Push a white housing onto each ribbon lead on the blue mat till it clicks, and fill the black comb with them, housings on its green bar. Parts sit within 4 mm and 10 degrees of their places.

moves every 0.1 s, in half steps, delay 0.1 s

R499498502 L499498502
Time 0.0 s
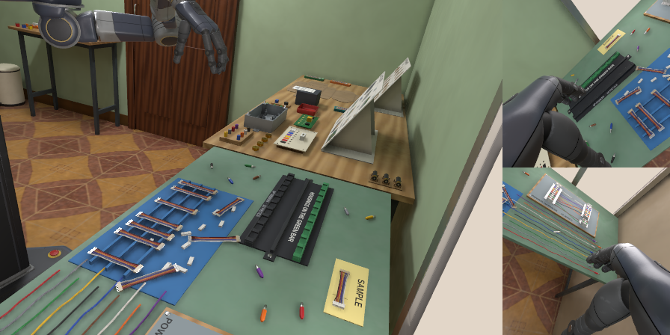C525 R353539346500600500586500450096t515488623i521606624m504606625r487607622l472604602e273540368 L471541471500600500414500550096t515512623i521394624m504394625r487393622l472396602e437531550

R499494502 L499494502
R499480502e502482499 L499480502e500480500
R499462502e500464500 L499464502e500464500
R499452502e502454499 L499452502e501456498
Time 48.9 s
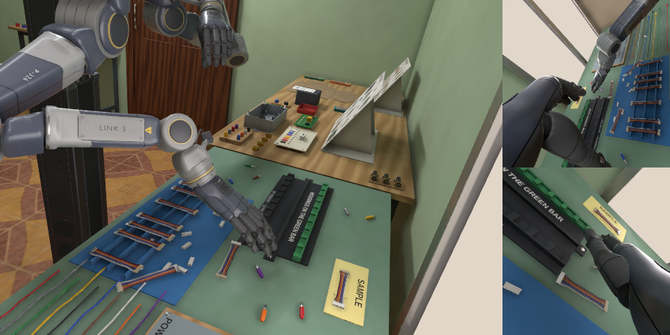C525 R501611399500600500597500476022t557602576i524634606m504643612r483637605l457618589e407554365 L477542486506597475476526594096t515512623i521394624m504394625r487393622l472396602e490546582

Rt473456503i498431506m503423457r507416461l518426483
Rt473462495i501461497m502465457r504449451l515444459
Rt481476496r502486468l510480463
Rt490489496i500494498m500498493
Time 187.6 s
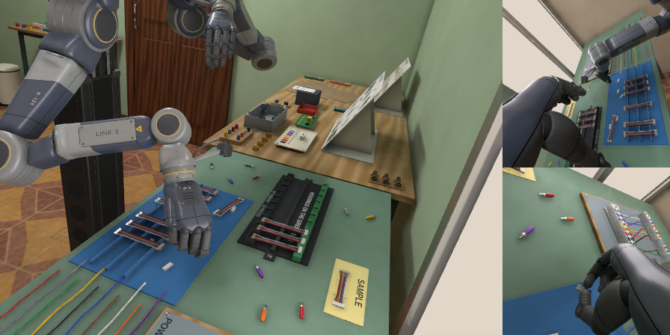C525 R487611384500600498553498415000t518536607i519554608m507545564r490543556l478541551e396579397 L480542485501597474494526596096t515512623i521394624m504394625r487393622l472396602e516544575

R522500510501410498500e466414436
R522500510501412498500
R522498510501416498500
R522496510501420498500
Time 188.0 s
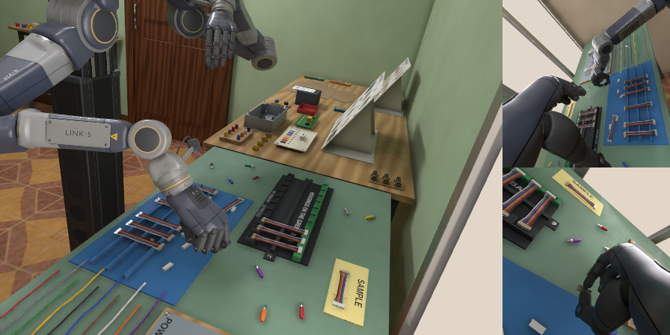C525 R492612386501600499595499468000t518536607i519554608m507545564r490543556l478541551e389561384 L480542485501597474494526596096t515512623i521394624m504394625r487393622l472396602e516544575

R521496507501424498500e541416445
R520496504501428498500e547452464
R522496505501426498500e552492480
R525498509501418498500e563516488
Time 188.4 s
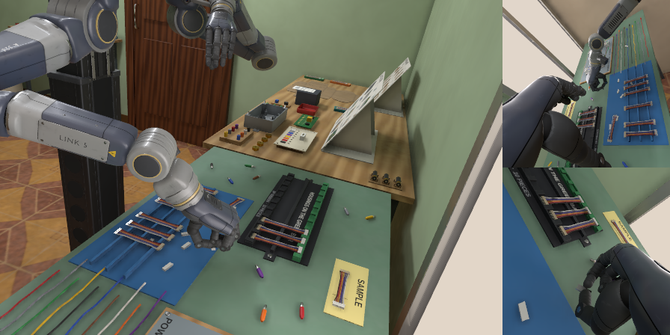C525 R496612388501600500597499525000t518536607i519554608m507545564r490543556l478541551e396544372 L480542485501597474494526596096t515512623i521394624m504394625r487393622l472396602e516544575

R525502513501414498500e580522491
R523512512501414498500e592520493
R521522511500422500500e592516497
R515530510500440500500e580514502
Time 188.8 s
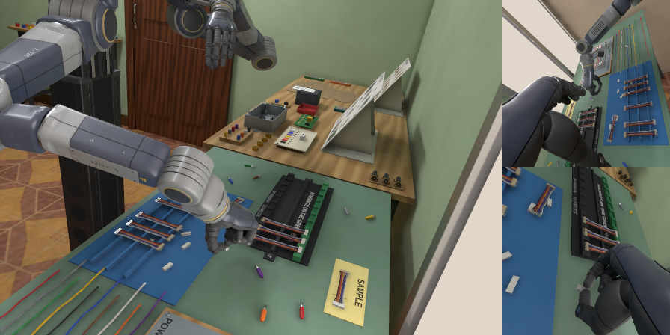C525 R502613389501600501564498577000t518536607i519554608m507545564r490543556l478541551e412547370 L480542485501597474494526596096t515512623i521394624m504394625r487393622l472396602e516544575

R510534507500458500500e558512506
R503528504498480499500e531510505
R500518500498494499500i501496499m500500499l500501500
R498514499
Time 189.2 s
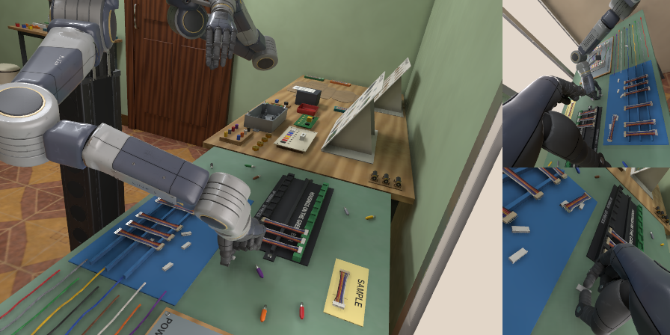C525 R505620391500600502535498594000t518536607i519554608m507545564r490543556l478541551e425550371 L480542485501597474494526596096t515512623i521394624m504394625r487393622l472396602e516544574

R497512501
R497508501t500506497i500495497
hold
hold
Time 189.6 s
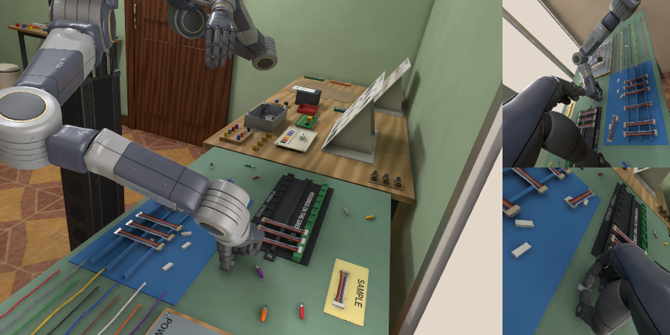C525 R504622391501600502535498594000t517537606i519555609m507545563r490543556l478542551e425551371 L480542485501597474494526596096t515512623i521394624m504394625r487393622l472396602e516544574

Rt501504498i501496498
R499500502t500501500i500499500
Rt500499500i500501500
Rt500497500i500503500
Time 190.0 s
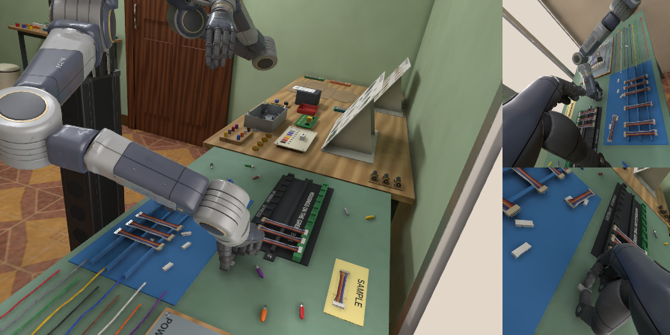C525 R504622391501600502535498594000t517536606i519555608m507545563r490543556l478542551e425551371 L480542485501597474494526596096t515512623i521394624m504394625r487393622l472396602e516544575

Rt500495501i499504500
Rt500494500i499507500m500500501r500500501l500500501
Rt500496500i499507500m500499506r500498503l501498503
Rm500498507r500499503l501497504
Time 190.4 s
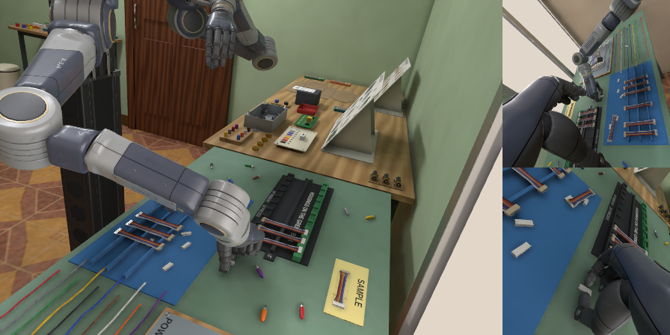C525 R504622391500600501535498594005t517532607i518559608m507545563r490543556l478542551e425552371 L480542485501597474494526596096t515512623i521394624m504394625r487393622l472396602e516544574

Ri500502499m500499507r500498506l500499504
Rm499500506r500499504l500500502
Rr500500504l500500502
Rr500500502
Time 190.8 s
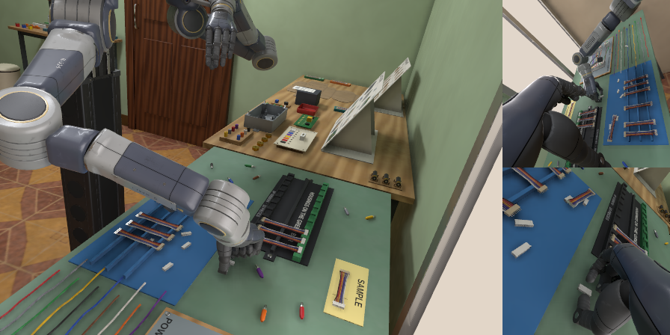C525 R504622391501600501535498594008t517530607i518564608m507543571r490541562l478540556e425552371 L480542485501597474494526596096t515512623i521394624m504394625r487393622l472396602e516544574

R497494501r500500502l500500502
R497484501r500500502
R499478502m500500501r500500502l501500502
R499480502r500499501
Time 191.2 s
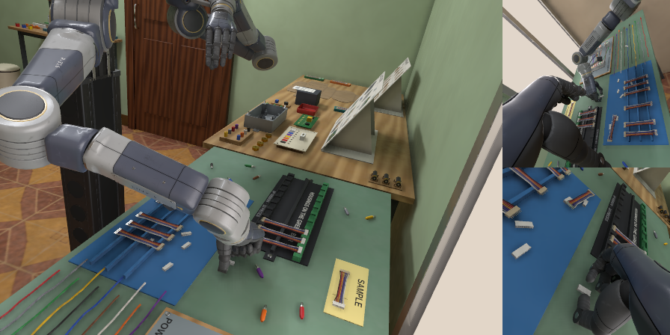C525 R504621391501600501535499594009t517530607i518564608m506543573r490541565l478540558e425551371 L480542485501597474494526596096t515512623i521394624m504394625r487393622l472396602e516544574

R494478503
R475466505l500499501e475480491
R453458507
R430466512
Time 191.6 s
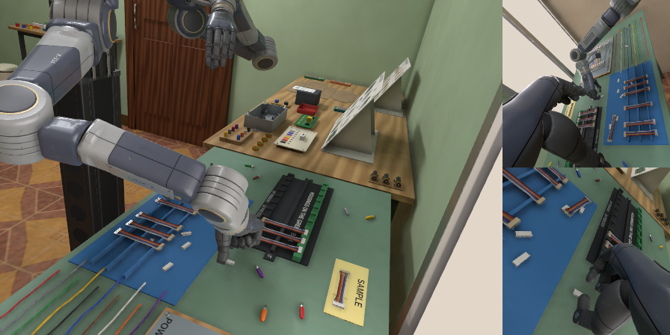C525 R502615391500600501535499594009t517530607i518564608m506543574r490540566l479539559e422548370 L480542485501597474494526596096t515512623i521394624m504394625r487393622l472396602e516544574

R412478516e414490504
R402490518e408492512
R398498518e405496522
R398500518e404498531
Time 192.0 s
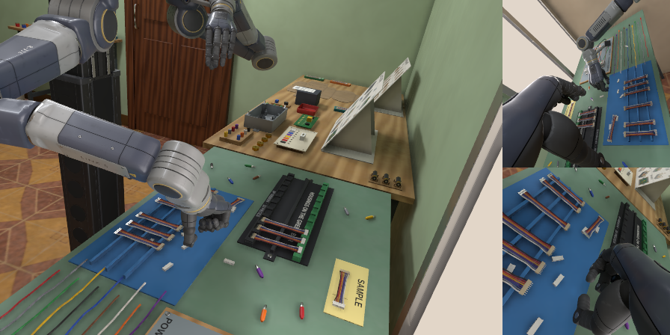C525 R484610394501600501535499594009t517530607i518564608m506543574r490540566l478539560e403546371 L479542485501597474494526596096t515512623i521394624m504394625r487393622l472396602e516544575

R399498519e406492536
R404498519e413488540
R412504516e425488542
R432518513e444494536
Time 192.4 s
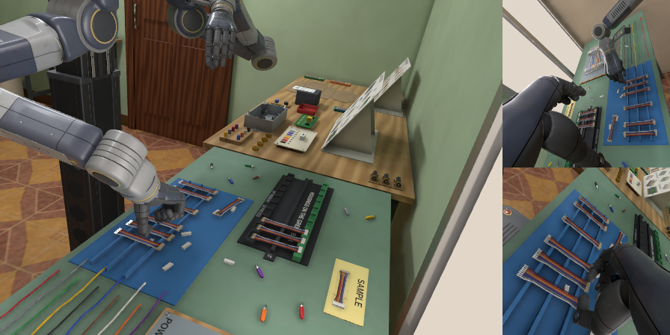C525 R462610398501600501535498594009t517530607i518564608m506543574r490540566l478539560e382544379 L480542485501597474494526596096t515512623i521394624m504394625r487393622l472396602e516544575

R454524509e467498523
R478516504e486498509
hold
hold
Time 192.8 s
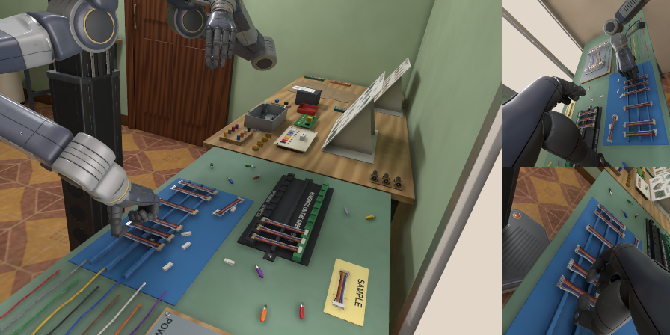C525 R452614400501600501535498594009t517530607i518564608m506543574r490540566l478539560e373543384 L480542485501597474494526596096t515512623i521394624m504394625r487393622l472396602e516544575

hold
R489508508500502500500e497476494
R480518512500504500500e497458489
R485520508e502464488
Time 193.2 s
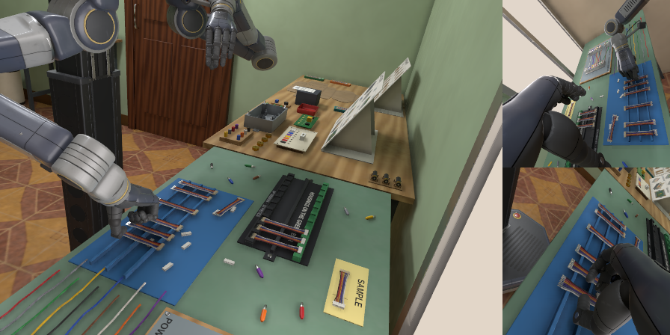C525 R450616400500600502536498593009t517530607i518564608m506543574r490540566l478539560e373538383 L480542485501597474494526596096t515512623i521394624m504394625r487393622l472396602e516544574

R494518503e508482489
R499514502e509494491
R499508502e506494494
Re505494496
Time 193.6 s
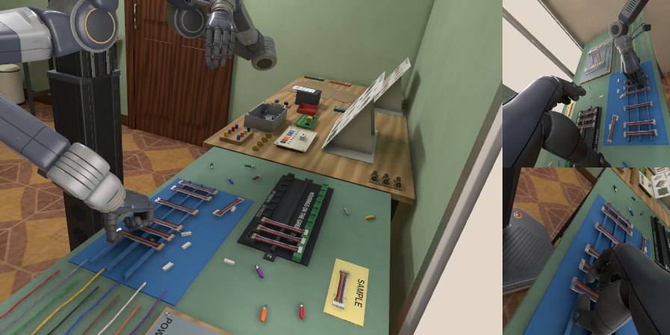C525 R449619401500600502536498593009t517530607i518564608m506543574r490540566l478539560e374536381 L480542485501597474494526596096t515512623i521394624m504394625r487393622l472396602e516544575

R499500502
hold
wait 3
Rt500505500i500495500
hold
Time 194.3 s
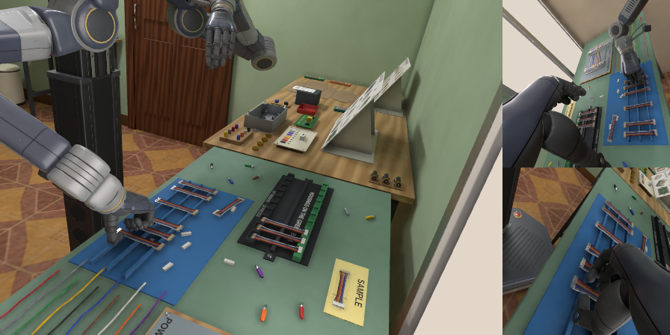C525 R449620401500600502537498593009t517530606i518564608m506543574r490540566l478539560e375535381 L480542485501597474494526596096t515512623i521394624m504394625r487393622l472396602e516544575

Ri500495500
Ri500497500
Ri500499500
Rt501503497i501494497m500501499r500500499l501500499
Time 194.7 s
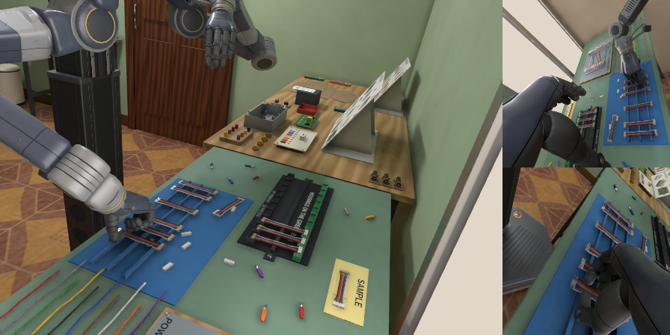C525 R449620401501600502537498593002t517534607i518560608m506543574r490540566l478539560e375535381 L480542485501597474494526596096t515512623i521394624m504394625r487393622l472396602e516544575

Rt502511493i503487492m500500497r500500497l501500497
Rt502513492i503485491m500500497
R497500501t501514492m500500497r500500497l501500497
Rt500512494i500488493m500500497r500500497l501501497
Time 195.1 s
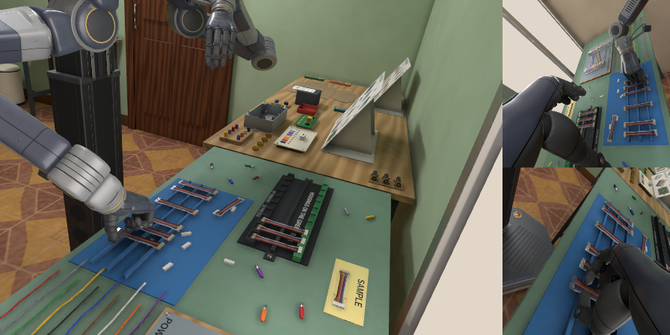C525 R449620401501600502537498593003t518534606i520559608m506543572r490540564l479539557e375535381 L480542485501597474494526596096t515512623i521394624m504394625r487393622l472396602e516544575

Rt500507496i500492496m500500497r500500497
R500496500t500505497i500493497m500500497r500500497l500500498
R500490500i501494498m500500497r500500497l500500498
R499482502t501505498m500500497l500500498
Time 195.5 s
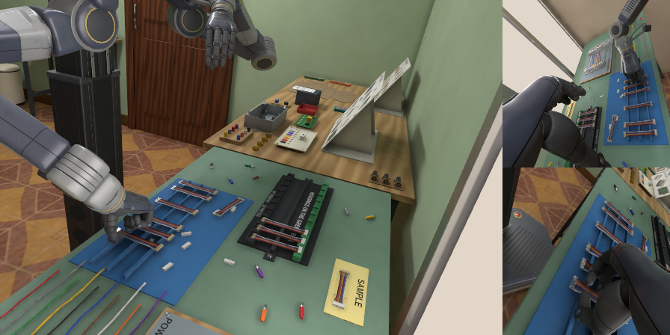C525 R449619401500600501537498593003t518533606i518559608m506543568r490540560l479540554e375535381 L480542485501597474494526596096t515512623i521394624m504394625r487393622l472396602e516544575

R498482504m500500497r500501498l500501498
Rt500504498i501495497
R499496502i501496498m500501498l500501499
Rr499502499
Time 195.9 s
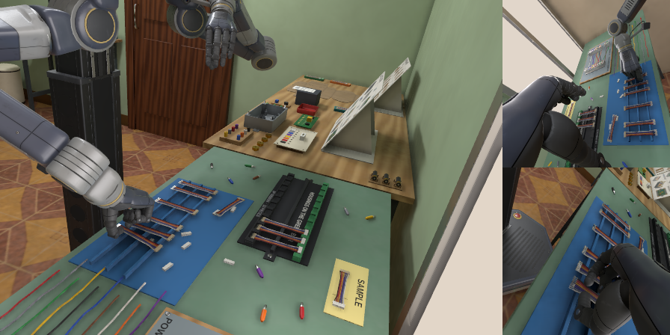C525 R449617401500600502536498593003t518533607i518558608m506543564r491540558l479540552e374534381 L480542485501597474494526596096t515512623i521394624m504394625r487393622l472396602e516544575

Rm500501500r499502500l500501500
R499496502t500503498m500500501
R499486502m500500502l500500501
R499474502i500497498
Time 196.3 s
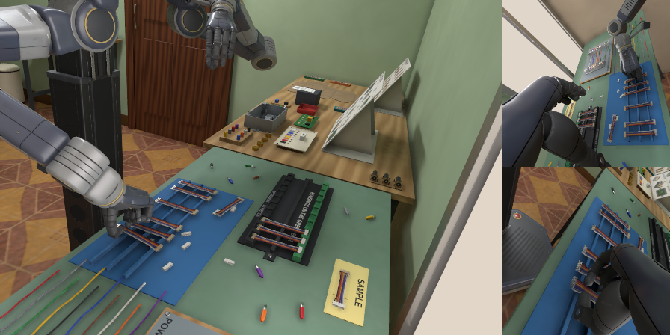C525 R449616401500600502537498593003t518533606i519558608m506544564r490542557l478541552e374534381 L480542485501597474494526596096t515512623i521394624m504394625r487393622l472396602e516544575

R499468502e500474496
R505462498500506500500r500500501e503454490
R523454492500522500500i501496498e505450491
R545456483500540500500e503466495
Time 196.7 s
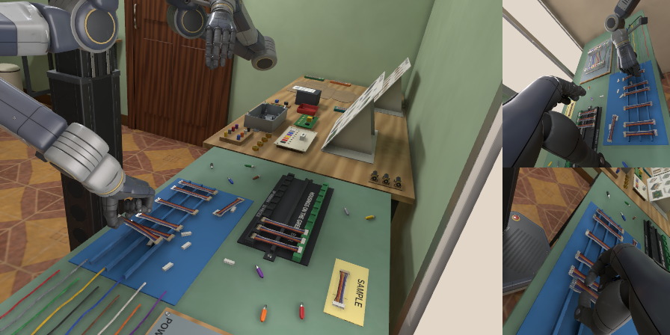C525 R450610401500600501538499592003t518534606i518559608m506544565r490542558l478541552e374527380 L479542485501597474494526596096t515512623i521394624m504394625r487393622l472396602e516544575

R568470475500560500500r500500499e508484493
R585484468500574500500e519488485
R593494461498582499500t501504498i501495497m500500499e533486477
R587498465498578499500t501505498i501494497r500501499l500501499
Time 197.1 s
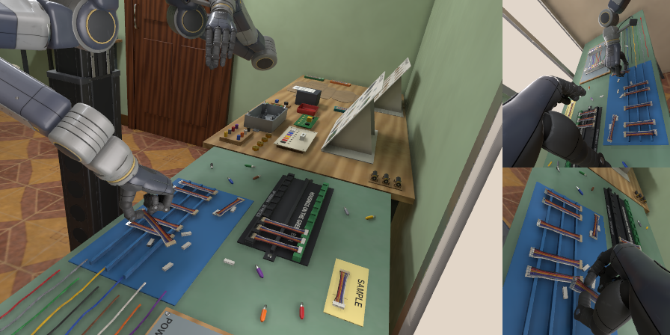C525 R464603395500600501573499569003t518534606i519559608m506544565r490542558l478541553e376522378 L479542485501597474494526596096t515512623i521394624m504394625r487393622l472396602e516544574

R561498478498556499500t500506497i501493496m500501498
R539498487499536497500t500507497i501492496r500501499
R531500489499528497500i501493496
R529500488498528499500t500504498i501495498r500500499l501500499
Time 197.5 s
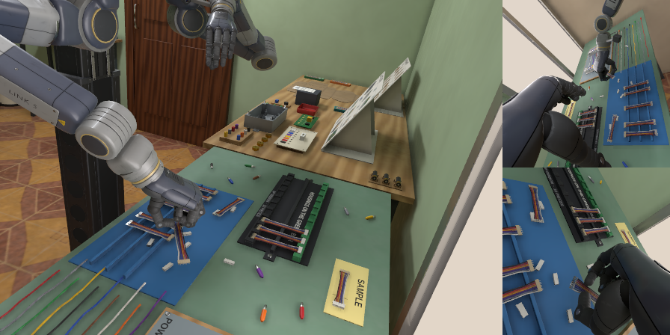C525 R478603389501600501595499531004t518533607i518558608m506545563r490543557l478542552e386515373 L480542485501597474494526596096t515512623i521394624m504394625r487393622l472396602e516544575

R529500488499528502500i501496498l501500500
R531500489500528500500m500499501e572444489
R530504491500528500500t500503498r500500501l500499501
R529508493500528500500
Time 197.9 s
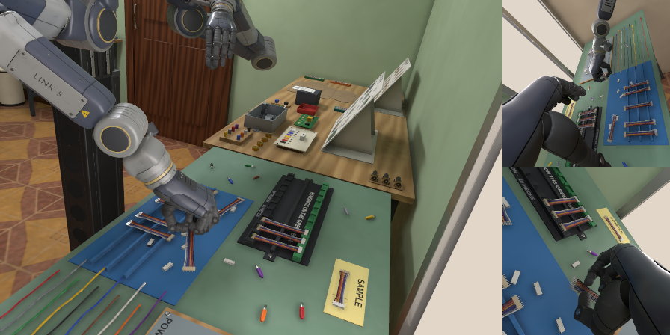C525 R485603386500600500599500510003t518533607i519558608m506545563r490543556l478542551e400503369 L480542485501597474494526596096t515512623i521394624m504394625r487393622l472396602e516544575

R530510486501528498500m500500501
R529510484501530498500l501500501
R532512487498530499500
R536518488497532501500
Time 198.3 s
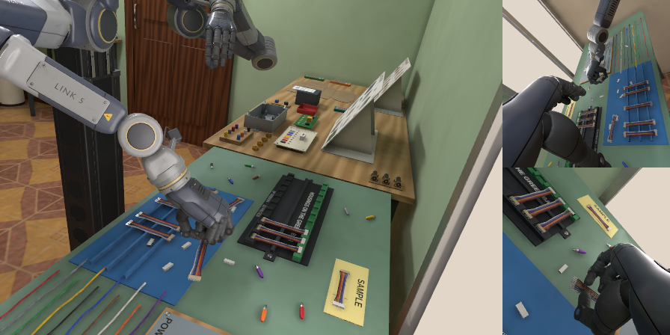C525 R492605384501600501599499489003t518533607i519558608m506544564r490543557l478541552e399518368 L479542485501597474494526596096t515512623i521394624m504394625r487393622l472396602e516544575

R540528485499534502500
R531534489500528500500
R514534496498514499500
R502534501
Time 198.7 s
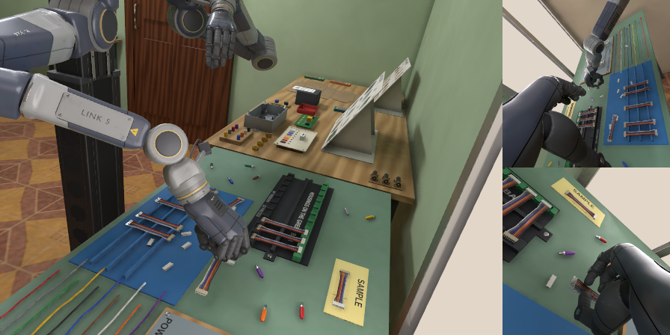C525 R500611381500600500594500466003t518533607i519558608m506545565r490543557l479541553e403535368 L480542485501597474494526596096t515512623i521394624m504394625r487393622l472396602e516544575

R497538501r500499500
R496536503
R499526502
R501516503495500502500
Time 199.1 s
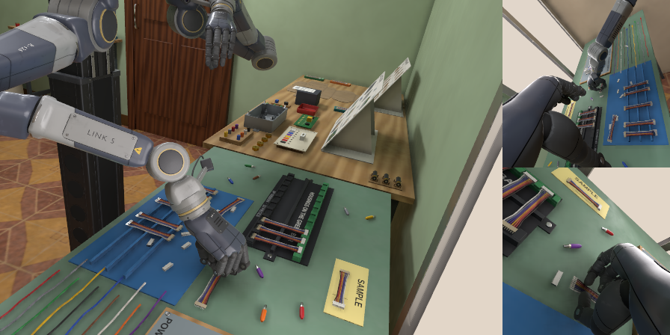C525 R500620380500600500594500465003t518533607i519558608m506545565r490542558l479541553e403543370 L479542485501597474494526596096t515512623i521394624m504394625r487393622l472396602e516544575

R500508504484500505500
R501502507477500508500
R501498507474500511500
R499498506480500508500
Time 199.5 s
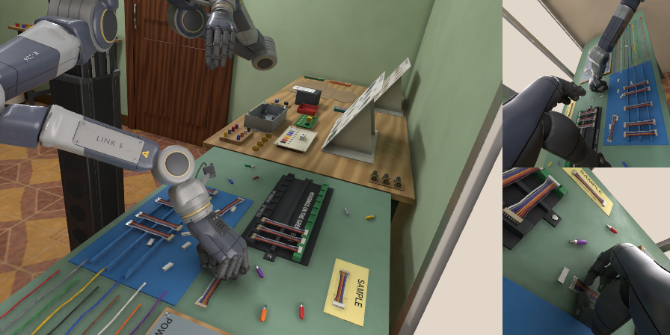C525 R500622381497599490594499465003t518533607i519558608m506545565r490542558l479541553e406547370 L480542485501597474494526596096t515512623i521394624m504394625r487393622l472396602e516544575

R499498502489500503500
R499498502
hold
hold
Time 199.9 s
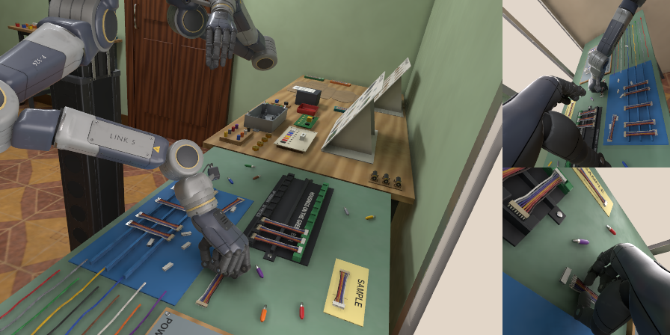C525 R501622381493598480594500465003t518533606i519558608m506545565r490542558l479541553e409549371 L480542485501597474494526596096t515512623i521394624m504394625r487393622l472396602e516544575

R501498507
R502500513500498500500
R503500511
R501500507
